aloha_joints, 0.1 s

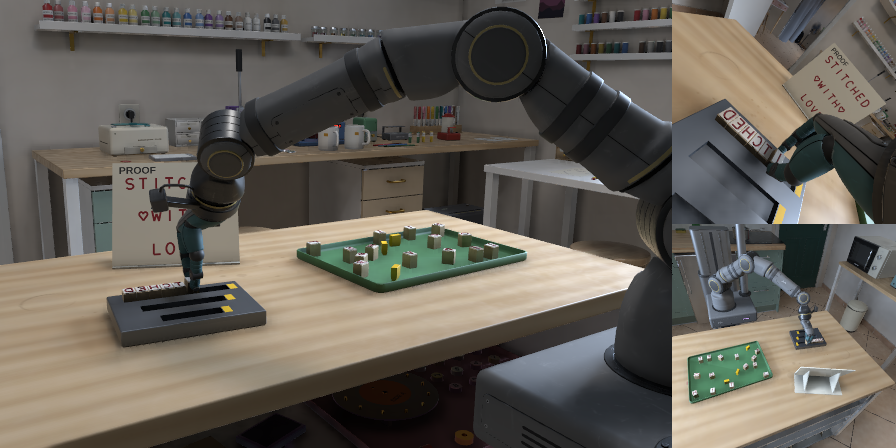R joints -45 45 -2 70 -36 45 74, 527 361 38, 0 5 -100, 99 -12 -1, 8, tips 13 25 104, 13 52 105, 5 38 53. Torso joints 446. Base. Camera -278 658 307, 82 -53 -22, -54 -84 1
[-0.792, 0.785, -0.034, 1.227, -0.636, 0.777, 1.292, 0.09, 0.013, 0.025, 0.104, 0.013, 0.052, 0.105, 0.005, 0.038, 0.053, 0.446, 0.000, 0.000, 0.000]

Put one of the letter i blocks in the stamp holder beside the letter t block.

[-0.794, 0.791, -0.036, 1.226, -0.638, 0.773, 1.297, 0.00, 0.014, 0.038, 0.100, 0.015, 0.039, 0.101, 0.005, 0.037, 0.053, 0.446, 0.000, 0.000, 0.000]
